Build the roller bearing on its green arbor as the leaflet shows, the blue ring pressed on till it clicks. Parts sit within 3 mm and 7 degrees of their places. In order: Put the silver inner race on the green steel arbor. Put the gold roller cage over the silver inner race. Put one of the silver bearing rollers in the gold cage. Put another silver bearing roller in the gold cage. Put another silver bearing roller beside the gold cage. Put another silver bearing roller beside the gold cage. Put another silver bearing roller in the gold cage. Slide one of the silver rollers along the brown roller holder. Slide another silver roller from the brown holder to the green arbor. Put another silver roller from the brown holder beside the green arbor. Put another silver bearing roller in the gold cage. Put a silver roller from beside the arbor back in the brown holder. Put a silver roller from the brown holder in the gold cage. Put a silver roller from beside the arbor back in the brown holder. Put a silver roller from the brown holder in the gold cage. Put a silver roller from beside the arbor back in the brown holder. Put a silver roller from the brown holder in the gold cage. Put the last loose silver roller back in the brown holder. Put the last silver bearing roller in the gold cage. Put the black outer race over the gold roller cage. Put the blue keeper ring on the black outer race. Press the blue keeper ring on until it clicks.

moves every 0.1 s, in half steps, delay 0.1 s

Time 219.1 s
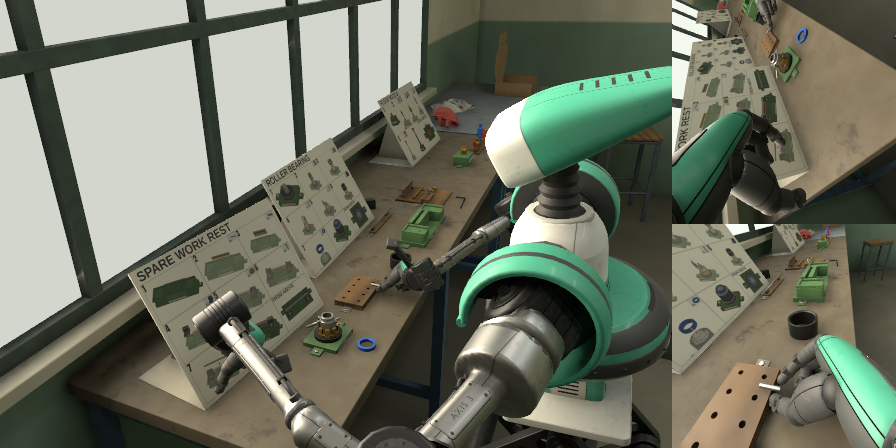C525 R521692563438571534544495590005t515532624i515561626m506543575r490540566l479539560e607647571 L448661444460591513457495410039t515490625i515417626m506456574r490460566l478461559e508626354

hold
R500500500
hold
hold
Rt500505500i501494500
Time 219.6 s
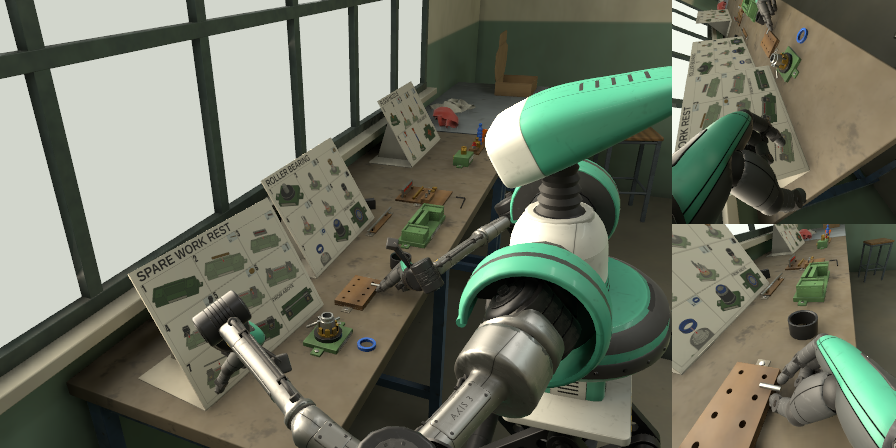C525 R521692563438571534544495590005t515532624i515561626m506543575r490540566l479539560e607647571 L448661444460591513457495410039t515490625i515417626m506456574r490460566l478461559e508626354

hold
Rt500505500i501493500
Rt500505500i501494499
Rt500502499i500495498
Rt501504498i501495498m500500497r500500498l500500498
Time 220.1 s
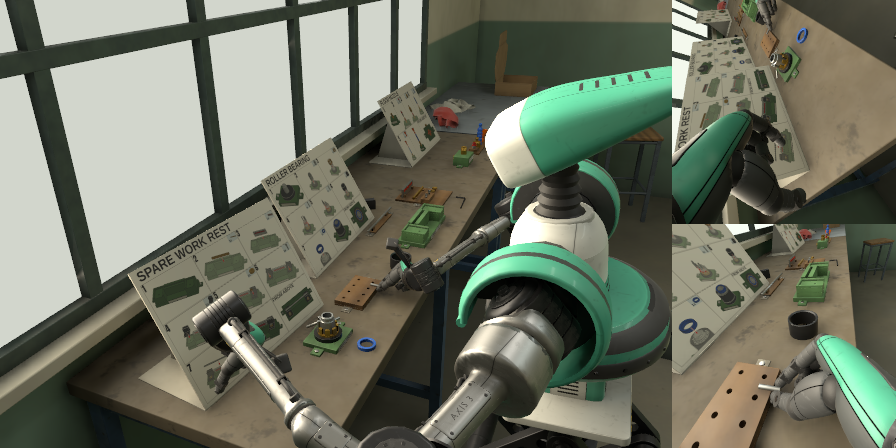C525 R521692563438571534544495590000t515536625i516555626m506543575r490540566l479539560e607647571 L448661444460591513457495410039t515490625i515417626m506456574r490460566l478461559e508626354

Rt501505498r500500497
Rm500500497r500500497l501500497
Rm500500497r500500497
hold
Rm500500498r500501498l500501499
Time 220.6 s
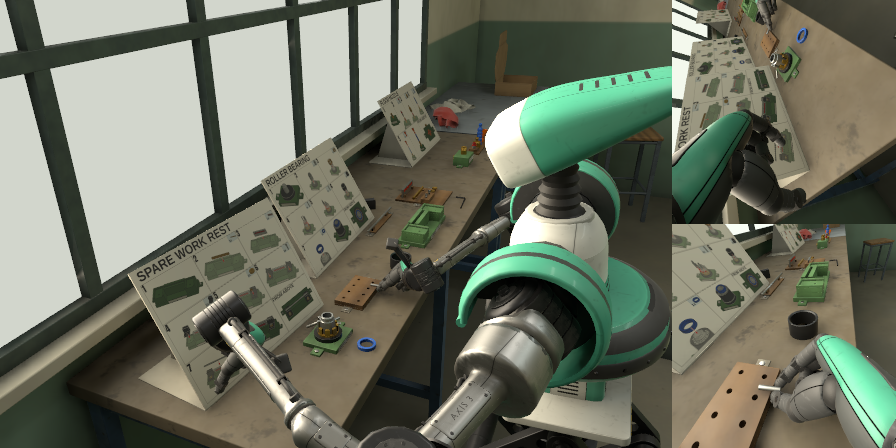C525 R521692563438571534544495590000t515536624i517554626m506544570r490540562l479539556e607647571 L448661444460591513457495410039t515490625i515417626m506456574r490460566l478461559e508626354

hold
hold
hold
hold
hold
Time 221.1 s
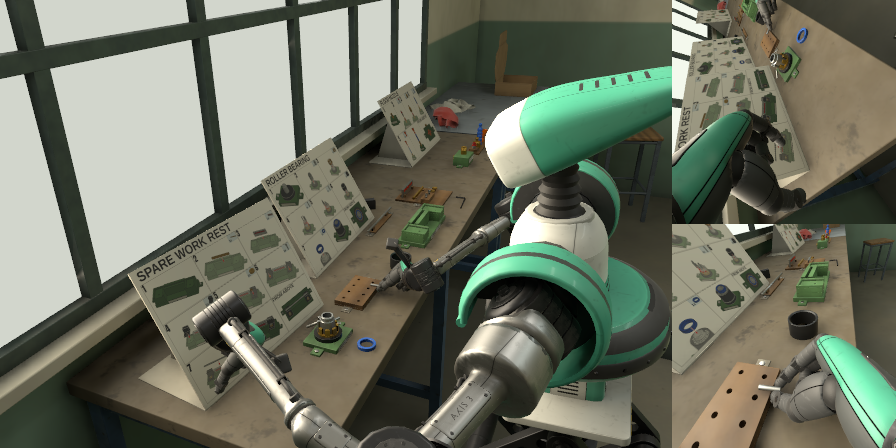C525 R521692563438571534544495590000t515536624i517554626m506544569r490541561l479540555e607647571 L448661444460591513457495410039t515490625i515417626m506456574r490460566l478461559e508626354

hold
hold
R500498500
hold
R500496500e505508495
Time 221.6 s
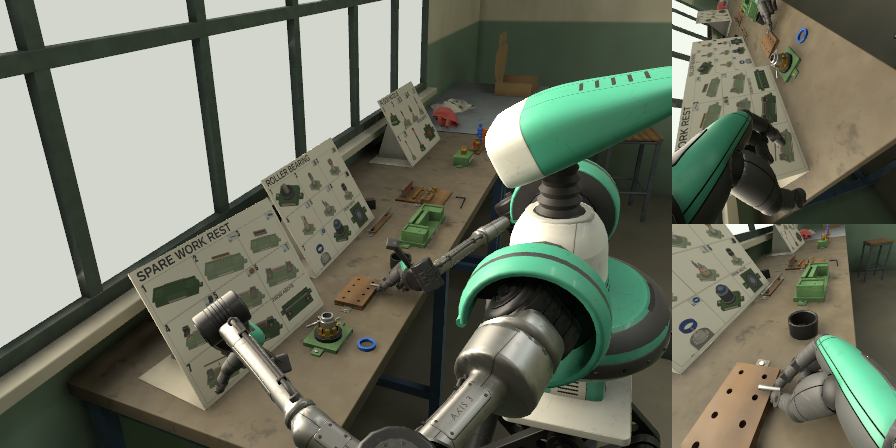C525 R521692563438571534544495590000t515536624i517554626m506544569r490541561l479540555e607647571 L448661444460591513457495410039t515490625i515417626m506456574r490460566l478461559e508626354

R500494500e507510493
R500494498e505508495
R500496500
hold
hold
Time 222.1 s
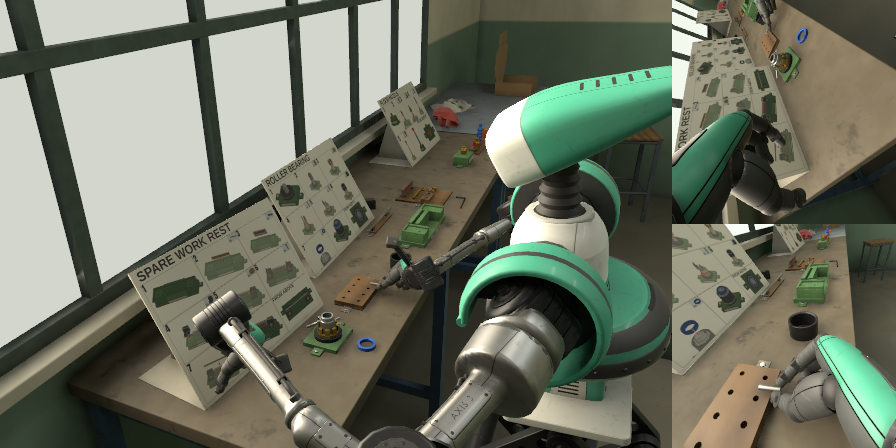C525 R521691563438571534544495590000t515536624i517554626m506544569r490541561l479540555e608649570 L448661444460591513457495410039t515490625i515417626m506456574r490460566l478461559e508626354

hold
hold
R500484500e504502499
R500466500e507504497
R502454498
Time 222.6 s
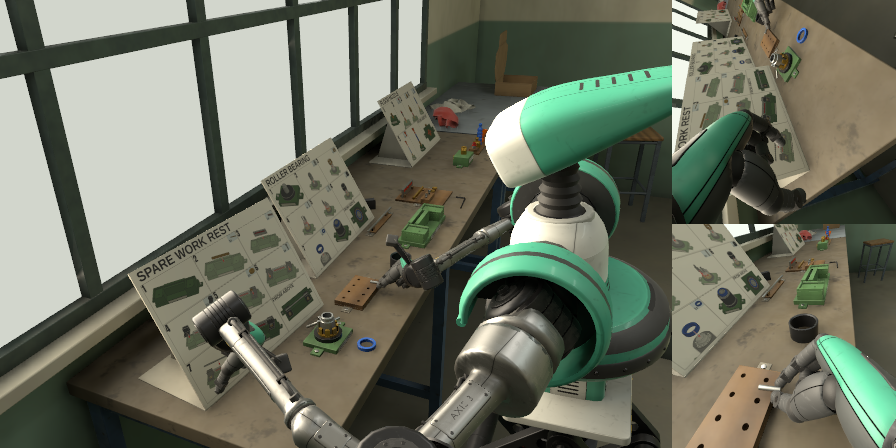C525 R521688563438571534544495590000t515536624i517554626m506544569r490541561l479540555e609649569 L448661444460591513457495410039t515490625i515417626m506456574r490460566l478461559e508626354

R502448498
R500442500
R500444500
R498458498500500498500e490484510
R496470497501498496500e486482510
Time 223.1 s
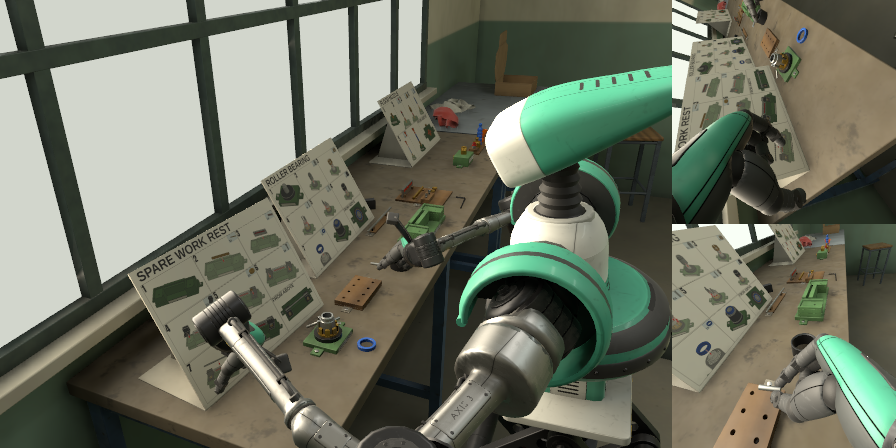C525 R521674562438571534544495590000t515536624i517554626m506544569r490541561l479540555e608646571 L448661444460591513457495410039t515490625i515417626m506456574r490460566l478461559e508626354

R491476492501496496500e476462518
R492476490502494498500e467430526
R495478493503496494500e462408530
R492484486505492485500e451410522
R486486479508486479500e441418510
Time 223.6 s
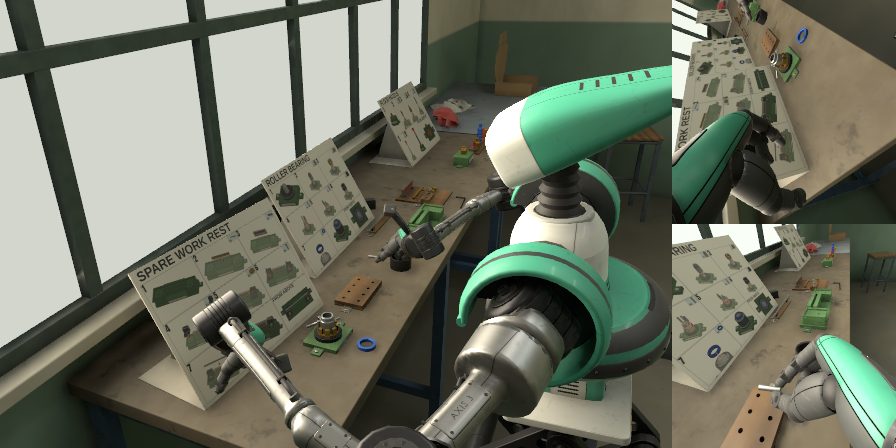C525 R519669560441573533539490592000t515536624i517554626m506544569r490541561l479540555e599628577 L448660444460591513457494410039t515490625i515417626m506456574r490460566l478461559e508626354

R480488474511482475500e439430501
R468488462514476466500e423430490
R454492441523464451500t502505499e397426475
R442494426529454440500e384434457
R437496419530452434500e386450443
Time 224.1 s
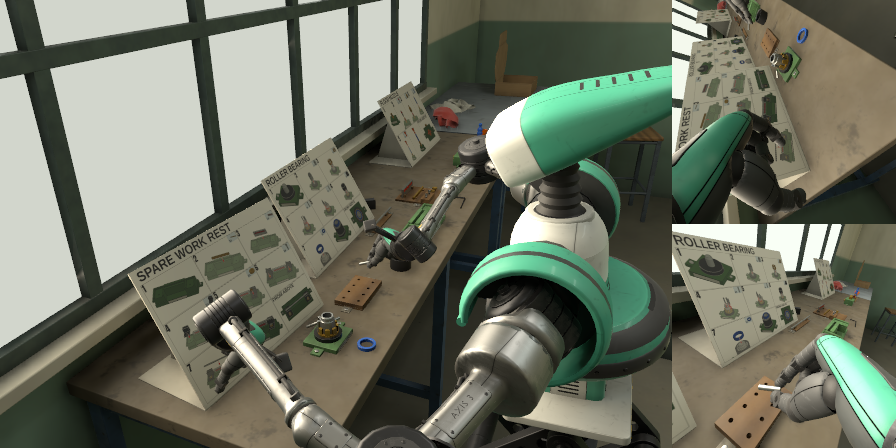C525 R510667547461586534504465594000t516536625i517554626m506544569r490541561l479540555e575610572 L448661444460591513457494410039t515490625i515417626m506456574r490460566l478461559e508626354

R438498418528452434500e395442430
R440500416528450436500e402420413
R440498418528450436500e414428405
R440498416528452436500e429460410
R440500416528452436500e439478412
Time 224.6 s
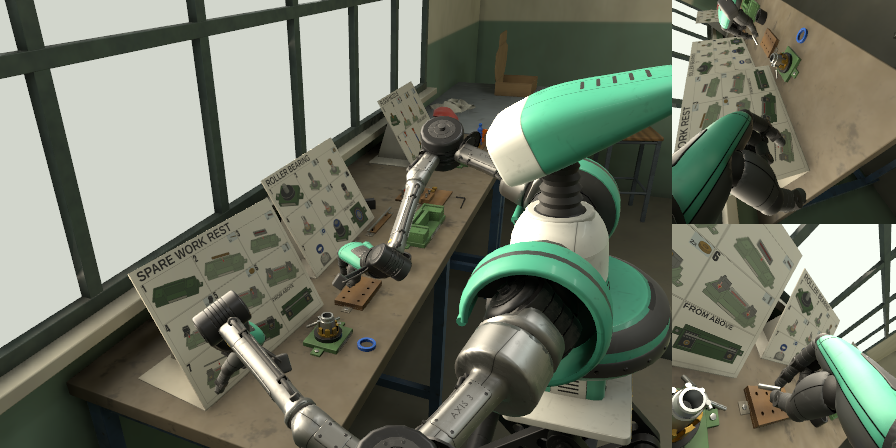C525 R495667526497587549442459570000t516536625i517554626m506544569r490541561l479540555e550595549 L448661444460591513457494410039t515490625i515417626m506456574r490460566l478461559e508626354

R440502416528450436500e448490417
R443502421527452440500e455504425
R450504426524456445500
R463510445518466457500
R479518470511478474500e484530477
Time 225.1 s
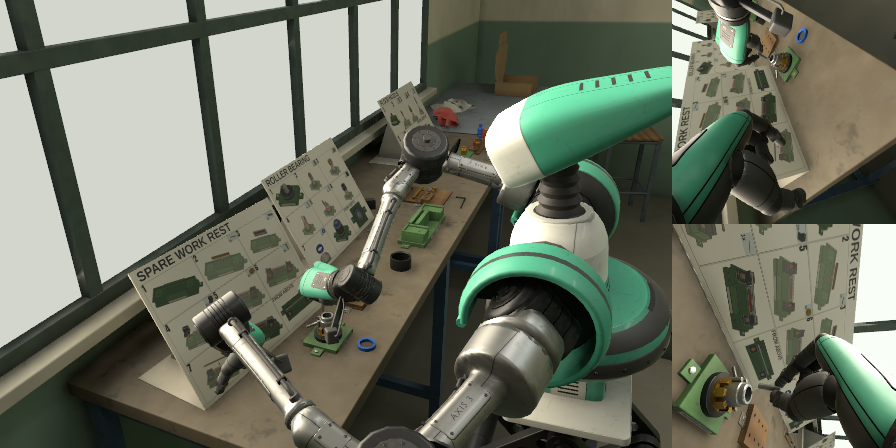C525 R483667508514571569407485535000t516536625i517554626m506544569r490541561l479540555e540595532 L448661444460591513457494410039t515490625i515417626m506456574r490460566l478461559e508626354

R493528493504488487500e491546504
R501534506e497538514
R506536511500498500500e500528512
R506530511
R505522507
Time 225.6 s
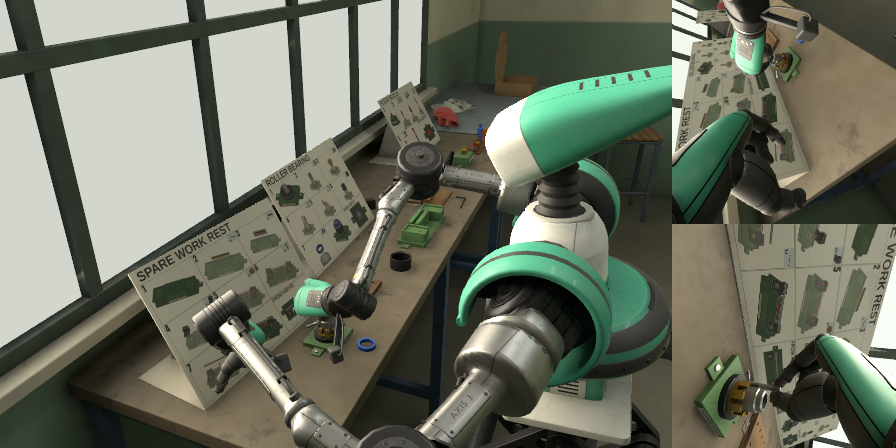C525 R482675507515567573404493527000t516536625i517554626m506544569r490541561l479540555e538603530 L448661444460591513457494410039t515490625i515417626m506456574r490460566l478461559e508626354

R502508502
hold
hold
hold
hold
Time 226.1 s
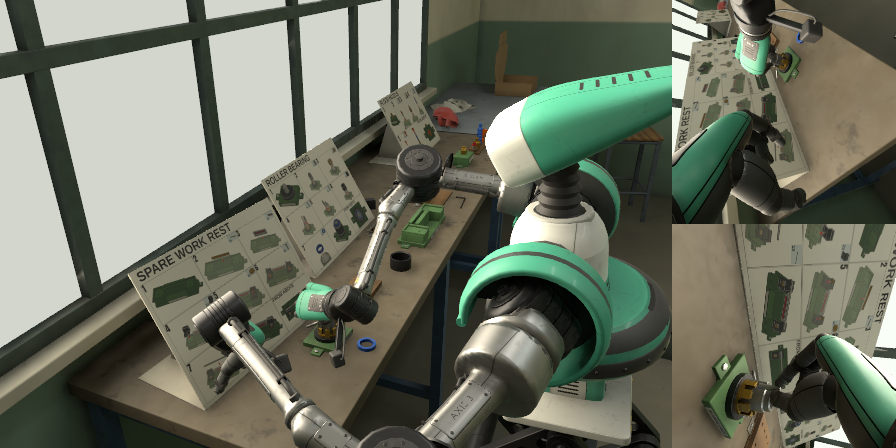C525 R482677507515567573404492527000t516536625i517554626m506544569r490541561l479540555e538605531 L448661444460591513457495410039t515490625i515417626m506456574r490460566l478461559e508626354

R500500500
hold
hold
hold
R504502503497500495500t500505499i500496499
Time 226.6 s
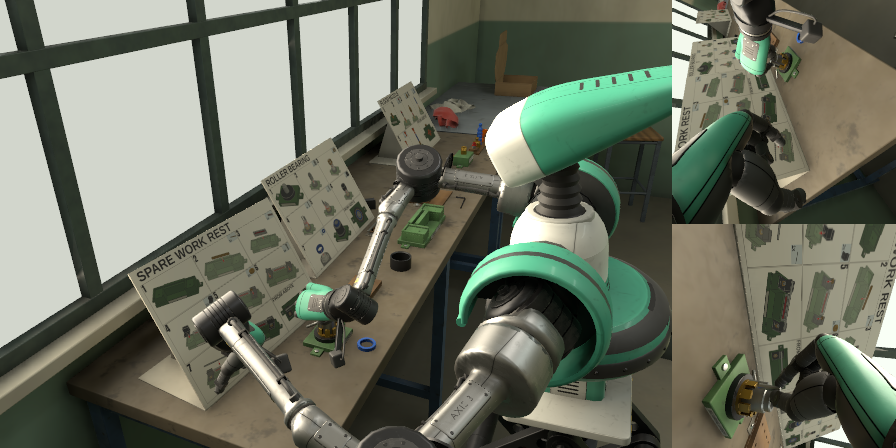C525 R482677507515567573404492527000t516536625i517554626m506544569r490541561l479540555e538605531 L448661444460591513457495410039t515490625i515417626m506456574r490460566l478461559e508626354

R505504505496500491500
R503506505497500491500
R501506504
hold
hold
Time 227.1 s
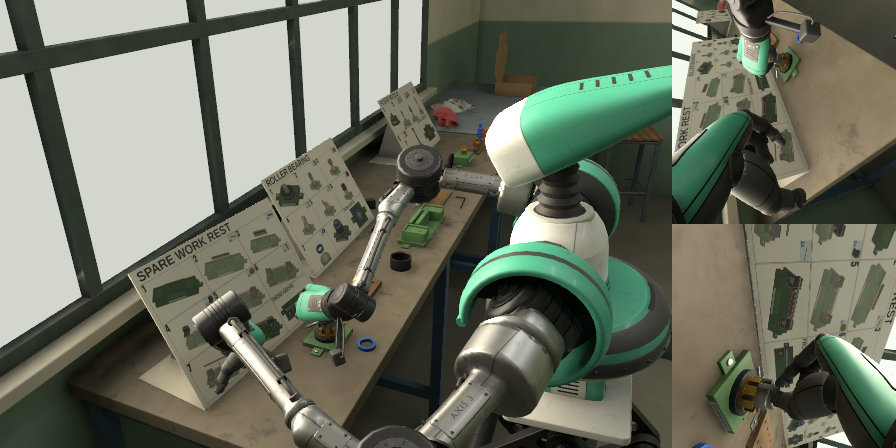C525 R483679508518568571404498527000t516537625i516555626m506544569r490541561l479540555e538605532 L448661444460591513457495410039t515490625i515417626m506456574r490460566l478461559e508626354

R502498500
hold
hold
hold
hold
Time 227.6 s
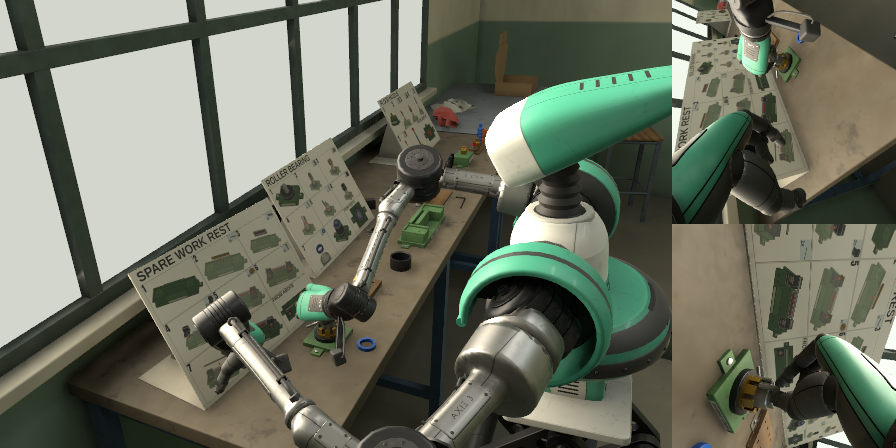C525 R483678508518568571404497527000t516537625i516555626m506544569r490541561l479540555e538605532 L448661444460591513457495410039t515490625i515417626m506456574r490460566l478461559e508626354

R500500500
R500502500
R500504500
hold
R500502500
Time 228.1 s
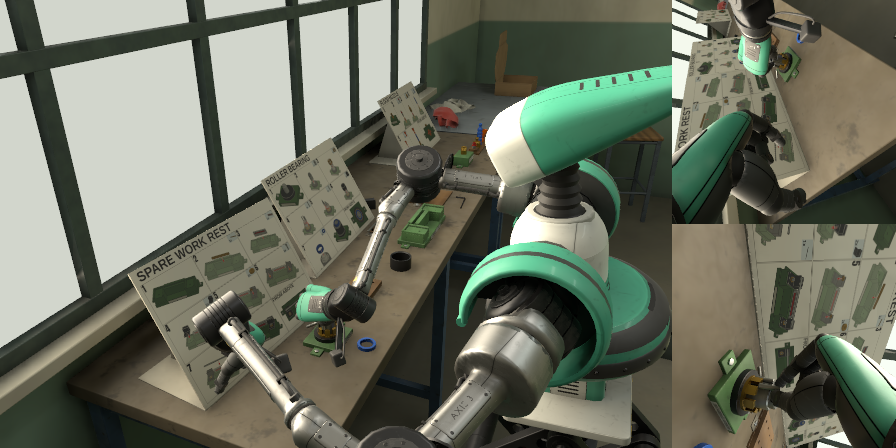C525 R483679509518568571404497527000t516537625i516555626m506544569r490541561l479540555e538606532 L448661444460591513457495410039t515490625i515417626m506456574r490460566l478461559e508626354

R500502500
hold
Rt499504498i501495498
hold
hold
